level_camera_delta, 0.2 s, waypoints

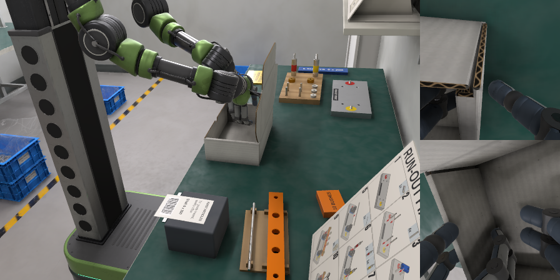R 96 548 1092, 26 86 43, -42 50 -75, 57, tips 0 -38 146, 12 36 146, -12 36 146. L 72 590 1157, 24 97 -8, 30 0 95, 18, tips 0 7 145, 12 -28 146, -12 -28 146. Base. Camera 1417, -3 51 86, 100 7 0

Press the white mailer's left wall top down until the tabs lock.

R498514499495501504485t500521497i500500500m500500500 L501477500500500500536t500524501i500486501m500487500 B500500500
